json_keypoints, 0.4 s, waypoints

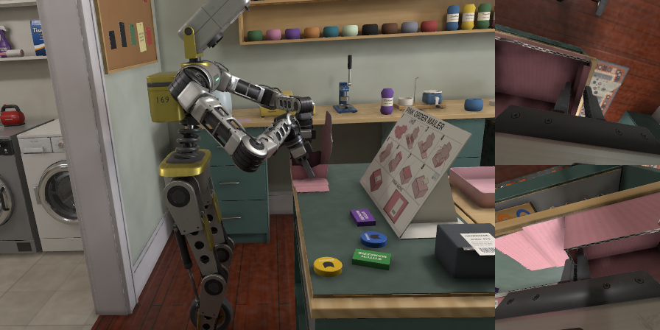R 438 -91 893, 42 1 -91, -2 100 0, 2. L 427 79 904, 0 0 -100, -3 100 0, 24. Base. Camera 323 -1507 1375, -7 95 -30, 100 6 -5
{"right": {"points": [387.3, -92.0, 1001.9, 438.4, -102.4, 893.3, 438.0, -80.1, 893.3]}, "left": {"points": [426.6, 78.6, 1024.2, 426.4, 101.0, 904.3, 427.8, 57.1, 904.1]}, "base": [0.0, 0.0, 0.000]}

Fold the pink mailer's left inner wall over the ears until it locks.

{"right": {"points": [387.5, -92.2, 1001.3, 438.6, -101.2, 892.6, 438.2, -81.2, 892.7]}, "left": {"points": [426.2, 78.2, 1021.7, 426.5, 88.6, 901.8, 427.1, 68.6, 901.7]}}
